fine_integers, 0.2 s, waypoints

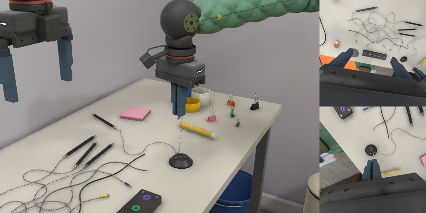R 605 -311 139, 0 -1 -100, 97 -25 0, 3. L 710 -5 278, 0 1 -100, 0 -100 -1, 110. Camera 242 400 482, 47 -80 -39, -86 -51 0
60550,-31061,13894,24793,19242,-106,338,70960,-536,27754,-31346,-50,-63,11000

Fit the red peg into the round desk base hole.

61588,-33947,12893,23856,18670,-2016,0,70954,-531,27770,-31362,-46,-70,11000
